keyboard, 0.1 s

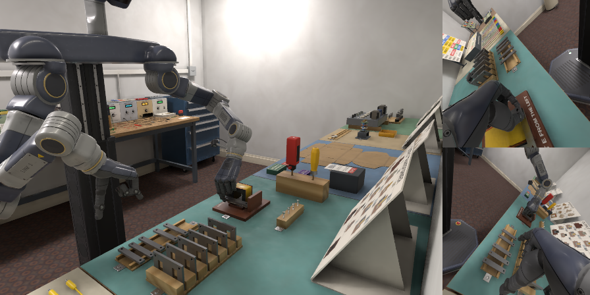R -253 314 660, 3 100 3, 61 -5 79, 71, tips 15 -12 123, 15 105 124, 6 44 74, -10 40 66, -21 39 59. L 12 436 962, 11 99 5, 55 -10 83, 3, tips 16 -34 124, 16 -59 125, 7 -45 63, -10 -43 56, -22 -42 51. Base. Camera 479, 0 25 97, 100 2 0

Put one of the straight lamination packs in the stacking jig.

R> x1 L> thumb 0 1 1 index 0 -3 0
